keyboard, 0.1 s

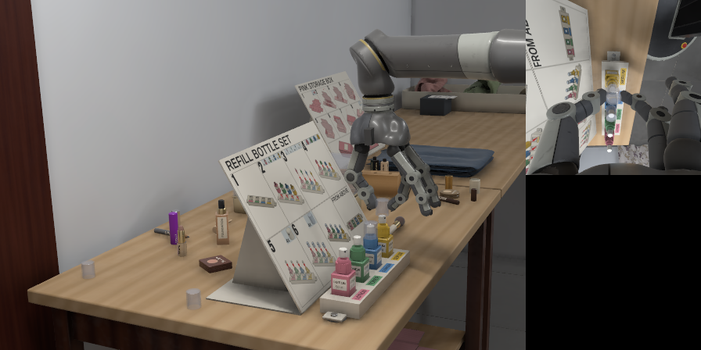R 220 400 1412, 4 100 -2, 89 -5 -46, 18, tips 0 -22 175, 30 95 176, 0 20 177, -30 95 176. Base. Camera 543, -1 24 97, 100 3 0

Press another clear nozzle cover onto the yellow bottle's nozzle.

> f3 x15
